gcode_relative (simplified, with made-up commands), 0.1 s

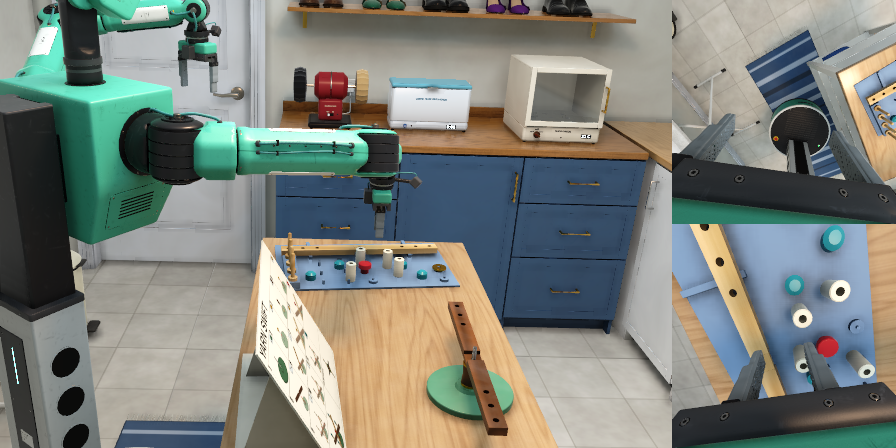R 684 -313 105, -1 -1 -100, -79 -61 1, 46. L 569 252 431, 0 0 -100, 0 -100 0, 110. Base. Camera -814 -1265 818, 75 55 -37, 60 -80 4

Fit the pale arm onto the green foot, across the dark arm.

T1 G91 G1 X6.2 Y8.8 Z-5.1 A0.4 B0.0 C1.7 S46.2
